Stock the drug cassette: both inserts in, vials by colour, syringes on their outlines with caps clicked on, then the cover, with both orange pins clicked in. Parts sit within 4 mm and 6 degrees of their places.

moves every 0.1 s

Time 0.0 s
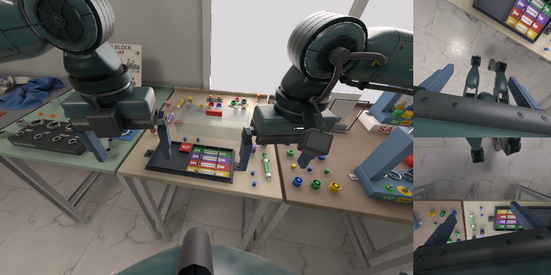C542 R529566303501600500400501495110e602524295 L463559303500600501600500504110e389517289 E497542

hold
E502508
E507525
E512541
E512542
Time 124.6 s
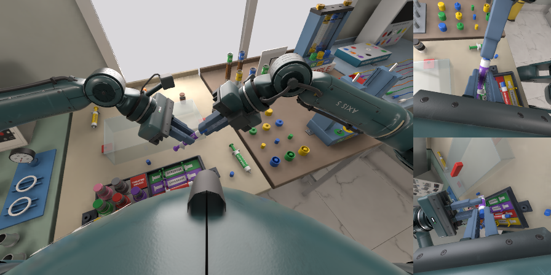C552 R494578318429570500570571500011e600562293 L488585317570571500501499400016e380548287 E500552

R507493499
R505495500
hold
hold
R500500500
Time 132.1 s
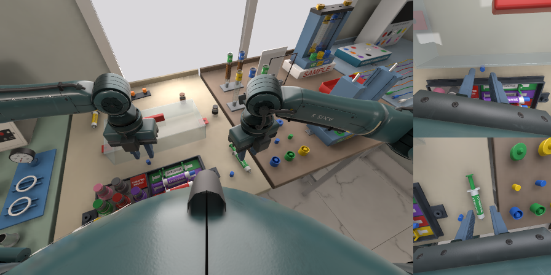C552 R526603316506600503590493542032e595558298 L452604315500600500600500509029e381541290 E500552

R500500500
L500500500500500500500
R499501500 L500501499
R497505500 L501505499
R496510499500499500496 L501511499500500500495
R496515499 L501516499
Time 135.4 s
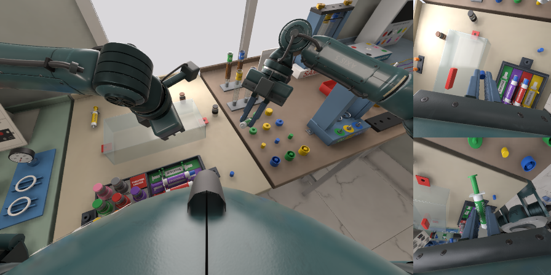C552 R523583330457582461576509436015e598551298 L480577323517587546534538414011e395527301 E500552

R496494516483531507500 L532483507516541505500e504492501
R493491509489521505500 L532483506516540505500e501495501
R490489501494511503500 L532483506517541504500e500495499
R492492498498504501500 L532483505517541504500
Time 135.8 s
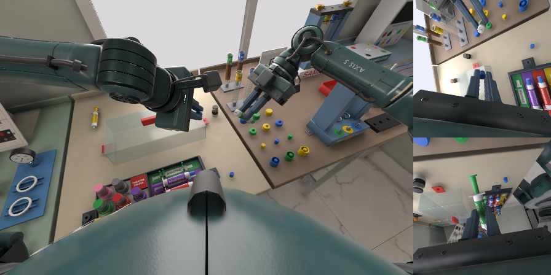C552 R520580334439571465551500414015e601553296 L494570325540578548480559422011e396524302 E500552

L531484504516540505500
L531487504515537505500
R500500500 L529492505513532504500
L524502506508521502500
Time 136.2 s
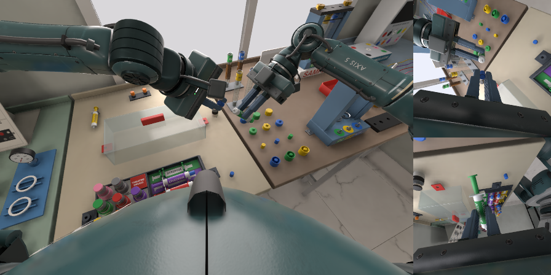C552 R519579333439571465550500413015e600553296 L507565327559572538443570457011e399523303 E500552

L517509506504509501500
L509509504
hold
L499500501500500500500
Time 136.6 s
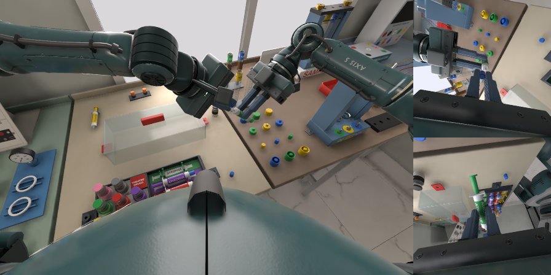C552 R519579333439571465550500413015e600553296 L512567329561571536439571465011e402525305 E500552

hold
hold
L501503499
L503507499
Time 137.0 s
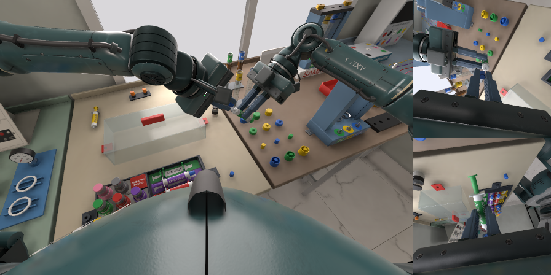C552 R519579333439571465550500413015e600553296 L511568329561571535439571465011e402525305 E500552

L504509499
L504508500
L503507500
L503506501
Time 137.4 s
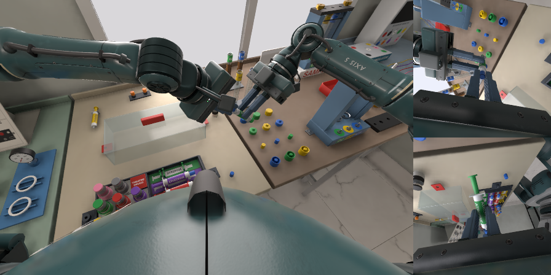C552 R519579333439571465550500413015e600553296 L513571329561571535439571465011e404527306 E500552

L504505502
L504504502
hold
L501501500
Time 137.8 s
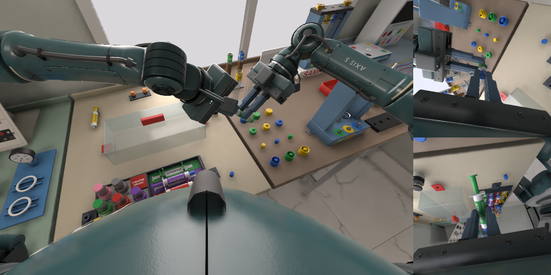C552 R519579333439571465550500413015e600553296 L514572329561571535439571465011e405528307 E500552

hold
hold
L501501500
hold
L502502501
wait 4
L501502501
L502501501
hold
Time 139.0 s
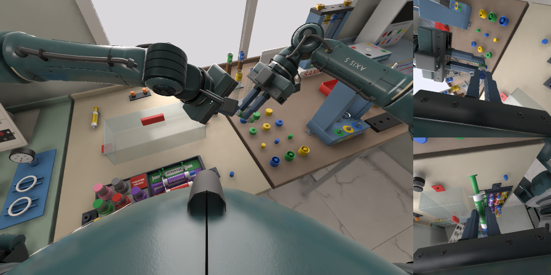C552 R519579334439571465550500413015e601553296 L514573329561571535439571465011e405528307 E500552

L502502500
R498498499
hold
L501502500
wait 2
L502503500
hold
L501503500
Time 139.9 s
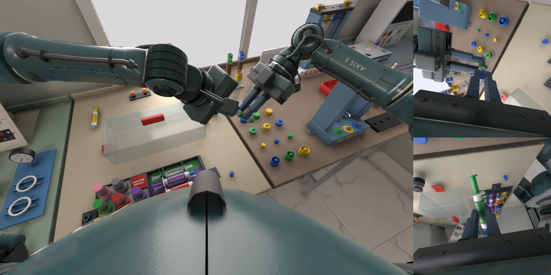C552 R520579333440572465550500413015e601553296 L514573329561571536439571465011e405528307 E500552

L500503501
hold
hold
L500502502
L501502503
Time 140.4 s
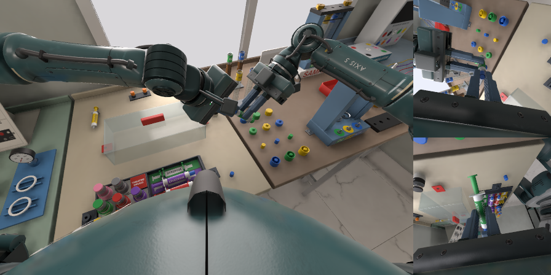C552 R519579334439572465550500413015e601553296 L514573329562570535439571465011e405528307 E500552

L502501503
hold
L501502502
L500502501
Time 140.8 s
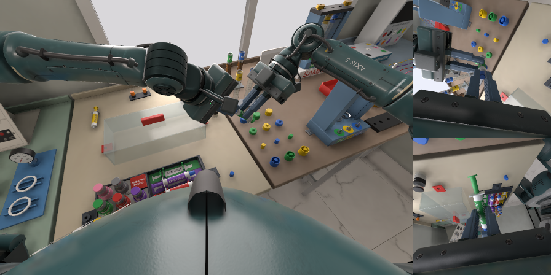C552 R520579334439572465550500413015e601553296 L514573330561571535439571465011e405528307 E500552

hold
hold
L501503502
L502502502
L503501501
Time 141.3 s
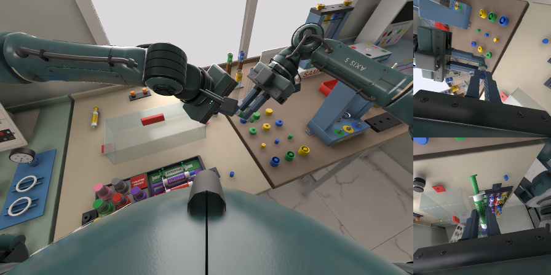C552 R520579334439572465550500413015e601553296 L514573330561571535439571465011e405528307 E500552

L501502501
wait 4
L501502501
hold
L502502501
hold
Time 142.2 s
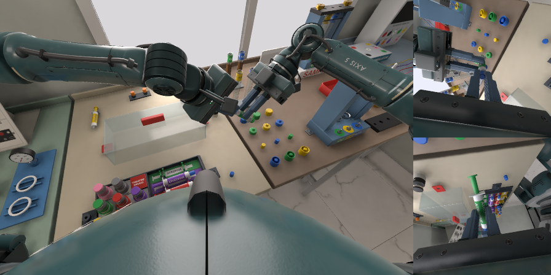C552 R520579334439572465550500413015e601553296 L514573330561571535439571465011e405528307 E500552

hold
hold
L502501500
L503501499
hold
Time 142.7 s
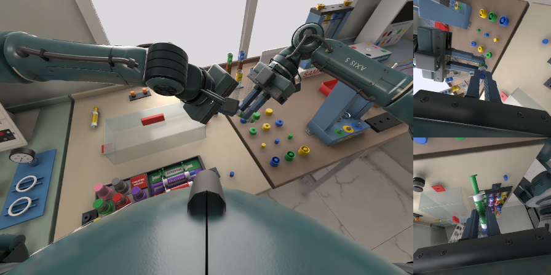C552 R520579334440571465550500413015e601553296 L515573329561571536439571464011e406528307 E500552

L503502498
hold
L502503498
L501504498
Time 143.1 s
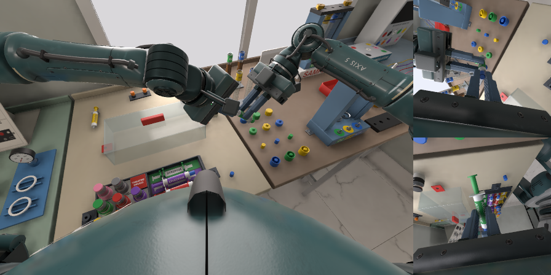C552 R520579333440571465550500414015e601553296 L515573329561570536439571465011e406528307 E500552

hold
L501504499
L500504500
hold
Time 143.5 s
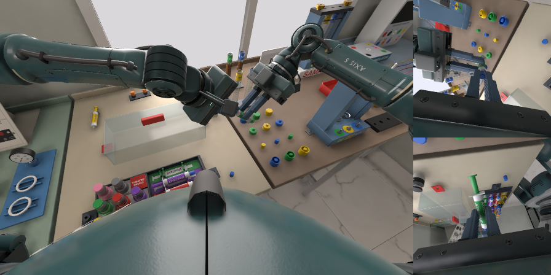C552 R519579333440572465550500413015e601553296 L514573329562570536439571465011e405528307 E500552

L500504500
L499504501
L499504502
L500503503
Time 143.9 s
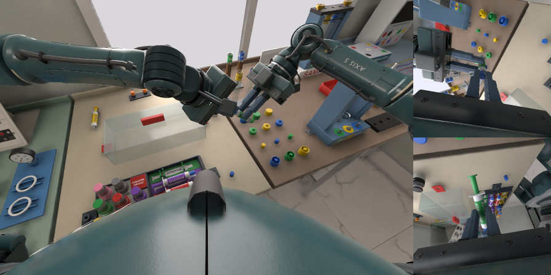C552 R519579334440572465550500413015e601553296 L514573329562570535439571465011e405529307 E500552

hold
L500503503
L500502504
hold
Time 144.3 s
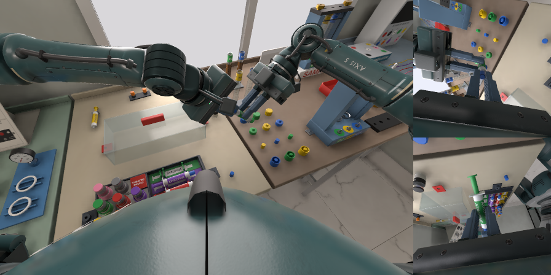C552 R519579334439572466549500413015e601553296 L514573330562570535439571465011e405528307 E500552

L501501504
L501501504
hold
L502500503
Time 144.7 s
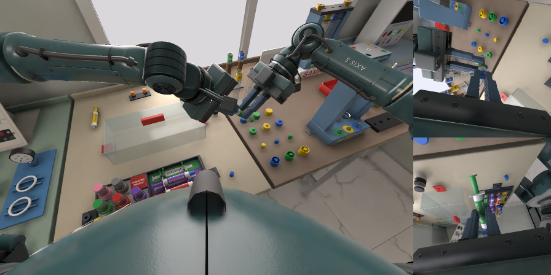C552 R520579334439572466549500413015e601553296 L514573330562571535439571465011e405528307 E500552

hold
L503500502
L503500501
L503500501
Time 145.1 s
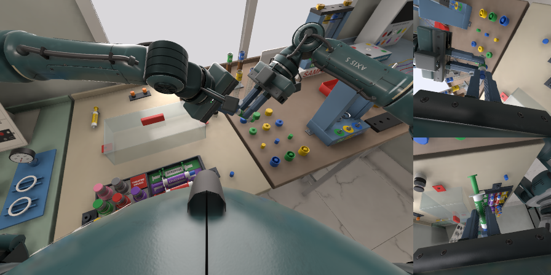C552 R520579334439571465550500413015e601552296 L515572330561571535439570464011e406528307 E500552

L503500500
L504500500
L504501499
L504501498
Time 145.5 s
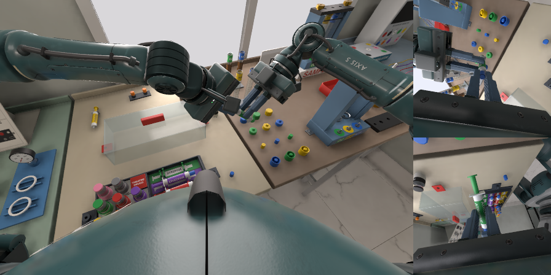C552 R520579334439571465550500413015e601552296 L515572330561571536439570464011e406528308 E500552

L503501498
L503501498
L503502497
L503503497
